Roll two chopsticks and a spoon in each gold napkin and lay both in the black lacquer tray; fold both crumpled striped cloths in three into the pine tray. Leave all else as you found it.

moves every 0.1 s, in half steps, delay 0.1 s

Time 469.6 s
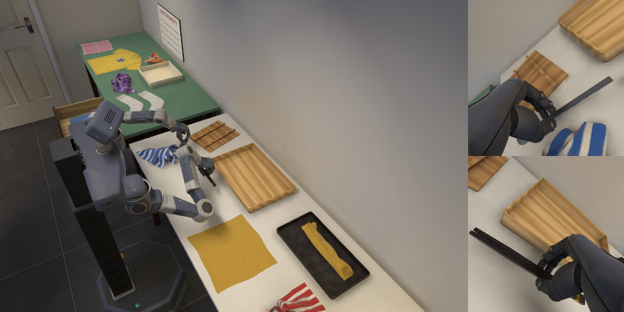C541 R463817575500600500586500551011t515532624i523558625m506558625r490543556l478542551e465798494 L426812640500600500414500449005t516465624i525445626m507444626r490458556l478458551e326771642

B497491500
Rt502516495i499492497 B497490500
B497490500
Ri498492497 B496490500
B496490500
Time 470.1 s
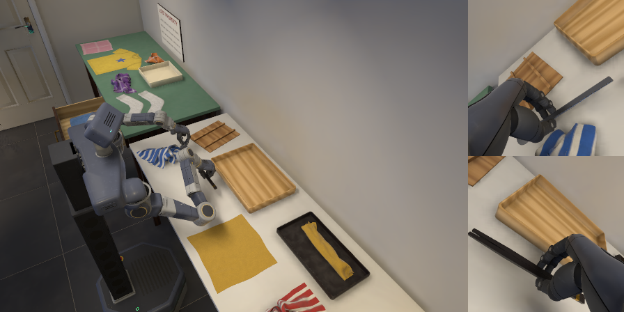C541 R465817570500600500586500551011t515531624i524557625m506558625r490543556l478542551e466798489 L427812634500600500414500449005t516465624i525445626m507444626r490458556l478458551e327771637

B497491500
B497491500
B497492500
B498492500
B498493500
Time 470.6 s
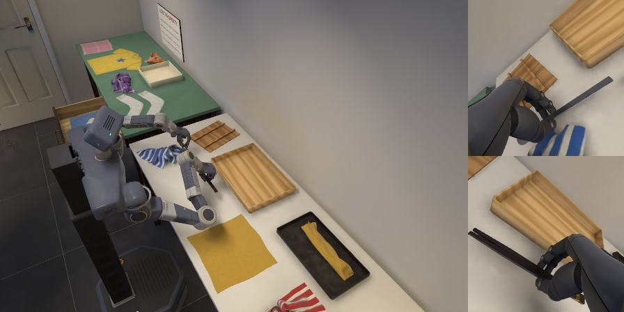C541 R466817565500600500586500551011t515532624i524557625m506558625r490543556l478542551e467798484 L428812629500600500414500449005t516465624i525445626m507444626r490458556l478458551e328771632

B498494500
B498495500
B499496500
hold
hold
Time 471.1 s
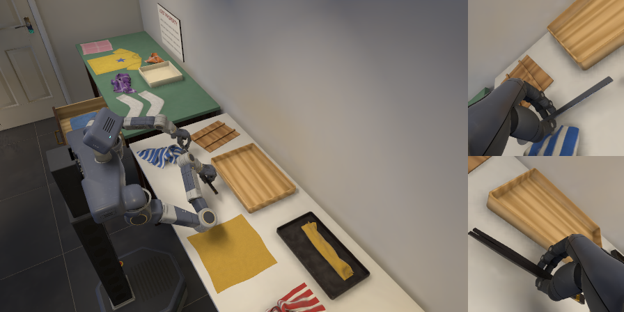C541 R466817562500600500586500551011t515532624i524557625m506558625r490543556l478542551e468798481 L429812626500600500414500449005t516465624i525445626m507444626r490458556l478458551e329771629

B499499500
hold
B499497500
B499496500
B498494500
